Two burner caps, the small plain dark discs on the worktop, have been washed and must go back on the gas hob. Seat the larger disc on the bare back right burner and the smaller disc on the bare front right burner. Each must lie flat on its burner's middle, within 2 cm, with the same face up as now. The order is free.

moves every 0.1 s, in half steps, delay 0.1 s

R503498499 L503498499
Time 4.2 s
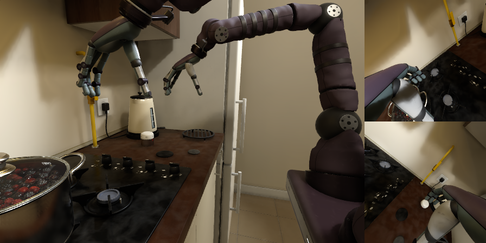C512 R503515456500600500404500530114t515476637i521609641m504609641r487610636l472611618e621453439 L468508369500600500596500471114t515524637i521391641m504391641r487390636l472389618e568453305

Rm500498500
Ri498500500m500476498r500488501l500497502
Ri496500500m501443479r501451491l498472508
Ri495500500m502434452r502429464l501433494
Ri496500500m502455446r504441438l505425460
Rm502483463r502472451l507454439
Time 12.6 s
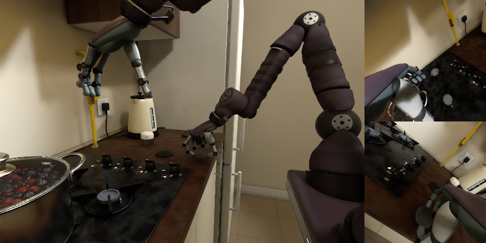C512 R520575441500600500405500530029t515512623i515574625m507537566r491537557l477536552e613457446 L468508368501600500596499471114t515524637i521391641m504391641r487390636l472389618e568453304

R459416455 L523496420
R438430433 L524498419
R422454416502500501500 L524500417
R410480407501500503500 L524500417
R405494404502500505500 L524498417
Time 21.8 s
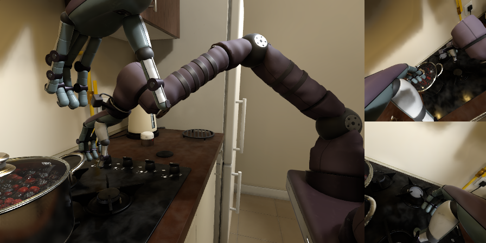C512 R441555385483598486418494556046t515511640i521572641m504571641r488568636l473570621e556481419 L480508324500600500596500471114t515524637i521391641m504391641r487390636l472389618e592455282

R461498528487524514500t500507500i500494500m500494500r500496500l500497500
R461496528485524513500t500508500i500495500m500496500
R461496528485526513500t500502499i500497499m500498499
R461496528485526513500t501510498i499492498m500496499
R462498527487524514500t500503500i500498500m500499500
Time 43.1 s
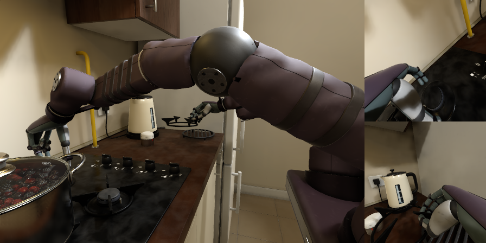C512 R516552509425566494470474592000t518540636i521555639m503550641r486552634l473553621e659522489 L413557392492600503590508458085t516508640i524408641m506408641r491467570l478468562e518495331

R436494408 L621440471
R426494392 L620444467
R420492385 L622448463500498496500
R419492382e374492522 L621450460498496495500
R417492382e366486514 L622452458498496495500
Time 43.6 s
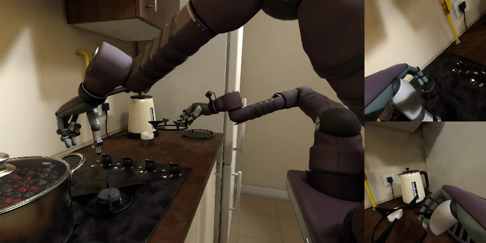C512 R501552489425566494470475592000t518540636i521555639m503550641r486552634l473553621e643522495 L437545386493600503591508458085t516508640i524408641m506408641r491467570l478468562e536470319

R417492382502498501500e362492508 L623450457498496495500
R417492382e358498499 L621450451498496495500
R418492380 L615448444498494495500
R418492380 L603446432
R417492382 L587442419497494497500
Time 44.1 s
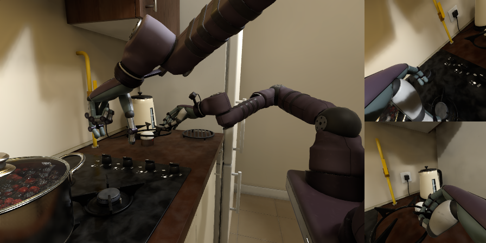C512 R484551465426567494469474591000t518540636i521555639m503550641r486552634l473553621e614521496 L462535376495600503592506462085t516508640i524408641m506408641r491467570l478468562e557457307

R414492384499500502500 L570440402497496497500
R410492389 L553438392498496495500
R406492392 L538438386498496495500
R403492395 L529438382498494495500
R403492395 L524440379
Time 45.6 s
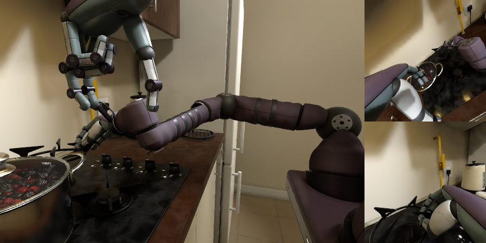C512 R422552400426567494469474591000t518540636i521555639m503550641r486552634l473553621e543526444 L480508324500600500596500470085t516508640i524408641m506408641r491467570l478468562e593454285

R484548486
R497530501
hold
hold
hold
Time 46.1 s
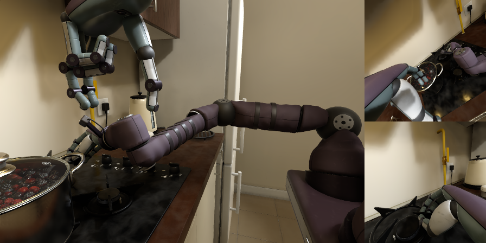C512 R419560396426567494469474591000t518540636i521555639m503550641r486552634l473553621e539531437 L480508324500600500596500470085t516508640i524408641m506408641r491467570l478468562e593454285

R504496502
hold
hold
R505494504 L503498503
hold
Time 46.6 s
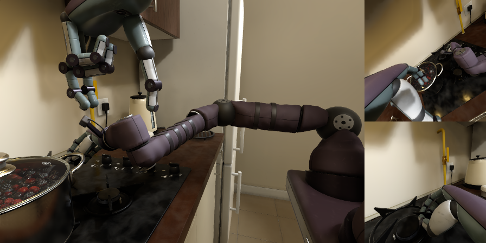C512 R419560396426567494469474591000t518540636i521555639m503550641r486552634l473553621e539531437 L480508324500600500596500470085t516508640i524408641m506408641r491467570l478468562e593454285

hold
R503496503 L503496503
hold
hold
L504498502
R504496502
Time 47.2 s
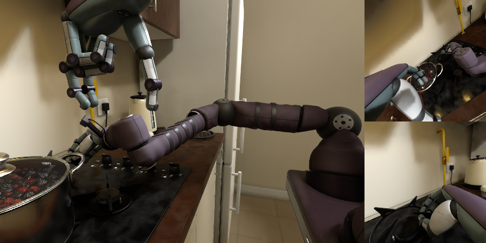C512 R419560397426567494469474591000t518540636i521555639m503550641r486552634l473553621e540531437 L480508324500600500596500470085t516508640i524408641m506408641r491467570l478468562e593454285

R504506502
R502516501
R501528503496500498500
R499532502494500495500
R501530503488502488500
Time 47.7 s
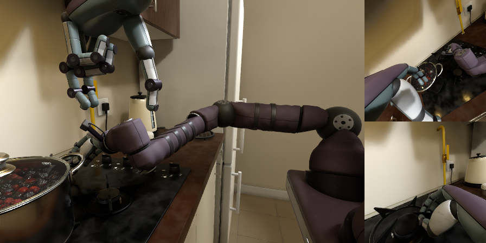C512 R419564397426567493469475592000t518540636i521555639m503550641r486552634l473553621e540532437 L480508324500600500596500470085t516508640i524408641m506408641r491467570l478468562e593454285

R501526503486502483500
R501518503483502479500
R498514504483502479500
R498510504483502479500
R498510504485502480500m502495497e495504482
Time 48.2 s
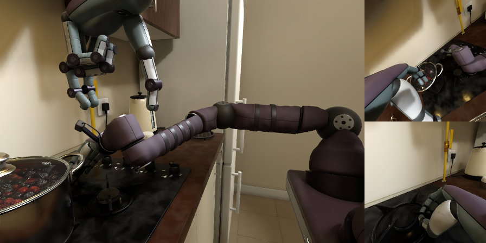C512 R418570397436576487468489594000t518540636i521554639m503550641r486554635l473553621e539533435 L480508324500600500596500470085t516508640i524408641m506408641r491467570l478468562e593454285

R501506503489500486500m502493495e498506490
R504502502493500492500m502491494r500500501 Le498500504
Rm501489494r500499501
Ri499488495
hold
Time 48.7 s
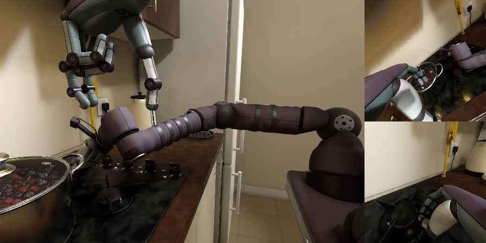C512 R418571397442580482467497594000t518539636i521554638m505551641r486554635l473553621e538533433 L480508324500600500596500470085t516508640i524408641m506408641r491467570l478468562e593454285

R502498501
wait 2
Rt501513494i499493497m500498498
Rt500501500i500499500m500499500r500500501
Rt500498500i500502500m500502500r500502500l500502500
Rt500497500i500504500m500504500r500505500l500505500
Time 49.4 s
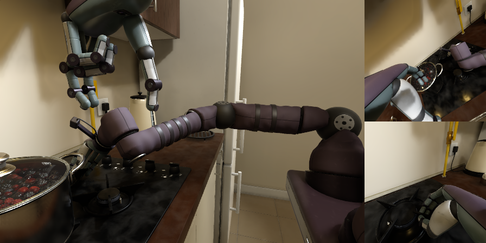C512 R418571397442580483467497594000t518538636i522554638m505552642r486554635l473553621e538533433 L480508324500600500596500470085t516508640i524408641m506408641r491467570l478468562e593454285

R502498501500500500500t500496500i500505500m500505499r500504499l500506500
Rt500497500r500504500l500504500
Rt499495501i500500501m500504500l500505500
Rt498494502i499498501m500503500r501501501
R504492502t498494502i499499501e500506500
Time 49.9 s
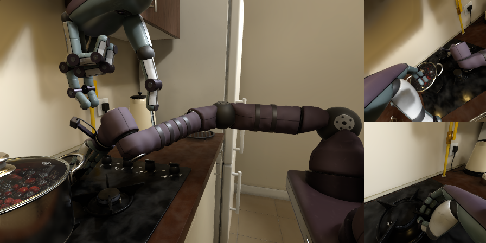C512 R418571397442580482467497595011t518533637i522559639m505558641r486559635l473559621e538533433 L480508324500600500596500470085t516508640i524408641m506408641r491467570l478468562e593454285

R504476502t498495502i499500501m499500499
R504458502498500499500
R505438504
R508430506497500497500
R511432509
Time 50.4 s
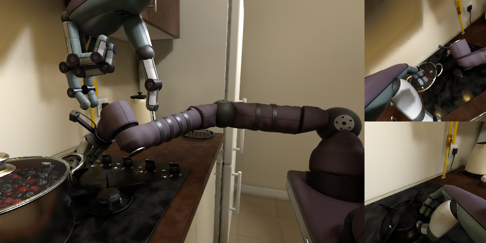C512 R418566397443580482467498595018t515526639i521558640m504559640r487559636l473562621e538531433 L480508324500600500596500470085t516508640i524408641m506408641r491467570l478468562e593454285

R513446510497500497500
hold
hold
R504494502
hold
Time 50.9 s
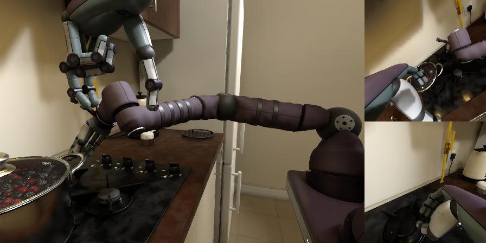C512 R420557399444581481467500595018t515525639i521558640m504559640r487559636l473562621e539525434 L480508324500600500596500470085t516508640i524408641m506408641r491467570l478468562e593454285

Ri500501500
R504496502501500498500t500495500i500506500m500505500r500505500l500505500
R515482511507494494500t500483500i500517500m500517500r501511500l500514500e501494507
R528464521512488488500t500474500i500528500m500526500r500526500l500525500
R549446537518484484500t500473500i500526500m500520501r500523501
R568438548519482482500m500516500l500515499
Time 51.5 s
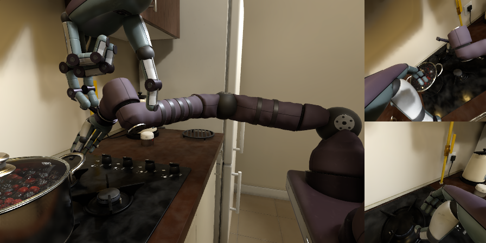C512 R422554400447583482465498594050t515510640i521575641m504575641r488572636l473577621e540524436 L480508324501600500596500470085t516508640i524408641m506408641r491467570l478468562e593454285

R586440557521482483500r500510499l500509499e542452578
R597450562522482481500r500506499e550456584
R604460562522482481500m500502500l500503500e554460584
R605466563520482480500e561460583
R606468561521482479500e566462578
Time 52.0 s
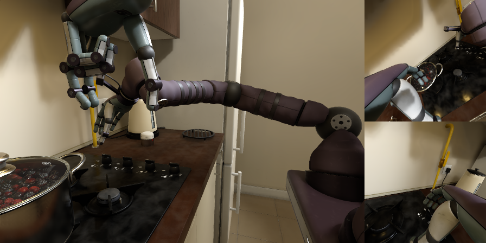C512 R439544411460591489453489587083t515493639i521591640m504591641r487592636l473594620e549514451 L480508324501600500596500470085t516508640i524408641m506408641r491467570l478468562e593454285

R608470562521482479500
R606470561521482479500
R608472562521482479500
R606472561520482480500e577462557
R603472558522482481500e577466552
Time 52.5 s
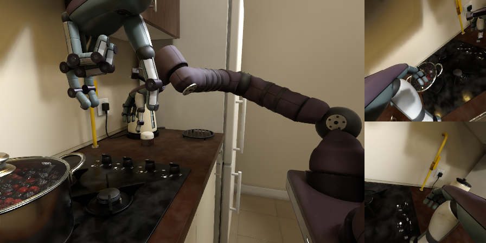C512 R462538425474596499440484578083t515493639i521591640m504591641r487592636l473594620e564505467 L480508324501600500596500470085t516508640i524408641m506408641r491467570l478468562e593454285

R591476550522482479500
R576478541520482480500
R549486527514486484500
hold
hold
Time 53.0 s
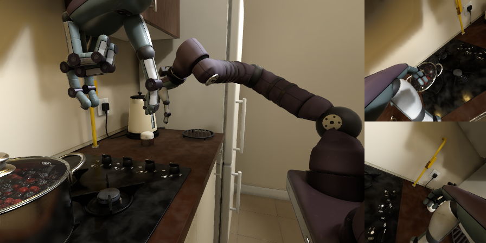C512 R480533435486598511428482567083t515493639i521591640m504591641r487592636l473594620e578499475 L480508324501600500596500470085t516508640i524408641m506408641r491467570l478468562e593454285

hold
hold
hold
hold
hold
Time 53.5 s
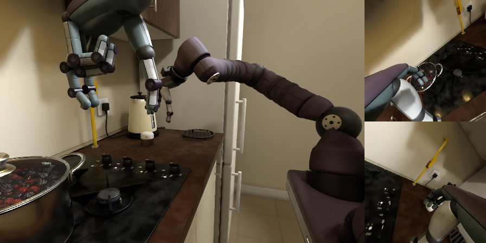C512 R481533436487599511427483566083t515493639i521591640m504591641r487592636l473594620e578498475 L480508324500600500596500470085t516508640i524408641m506408641r491467570l478468562e593454285

hold
hold
hold
hold
hold
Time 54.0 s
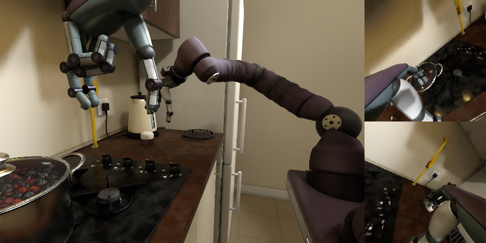C512 R481533436487599511427483566083t515493639i521591640m504591641r487592636l473594620e578498475 L480508324500600500596500470085t516508640i524408641m506408641r491467570l478468562e593454285

done
